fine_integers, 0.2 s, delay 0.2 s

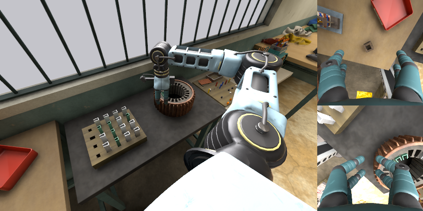R 390 -417 156, -7 1 -100, 59 -81 -5, 24, tips 19 -20 131, 19 20 131, -19 20 131, -19 -19 131. L 510 294 287, 0 0 -100, 0 -100 0, 112, tips 19 66 131, 19 -66 131, -19 -66 131, -19 66 131. Base. Head -49 46. Camera 106 -61 590, 45 -52 -72, -75 -66 0
39045,-41698,15581,-29588,-9676,994,2357,1862,-1967,13059,1857,2009,13132,-1857,1976,13096,-1857,-1929,13098,51044,29404,28723,-31412,-9,34,11170,1857,6611,13104,1857,-6607,13105,-1857,-6607,13105,-1857,6615,13101,0,0,0,-8533,8075

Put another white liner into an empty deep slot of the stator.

39696,-29861,15665,-31210,3261,783,2327,1862,-1972,13056,1857,1971,13122,-1857,1915,13085,-1857,-1892,13084,51053,29420,28711,-31423,-8,16,11170,1857,6611,13104,1857,-6607,13105,-1857,-6607,13105,-1857,6615,13101,13,4,4,-8505,8073
